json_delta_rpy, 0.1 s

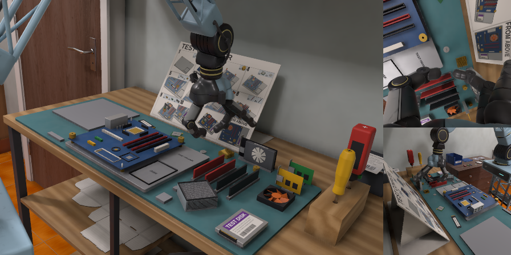R 722 136 91, 15 6 -99, 98 -16 14, 24, tips 0 -25 158, 30 125 157, 0 22 160, -30 125 156. Base. Camera 79 -598 514, 57 72 -39, 80 -59 8

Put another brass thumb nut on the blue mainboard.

{"arm": {"position": {"x": 6.6, "y": -12.5, "z": -0.3}, "rotation": {"roll": 0.3, "pitch": -1.4, "yaw": -7.7}, "grip": 0.15}}
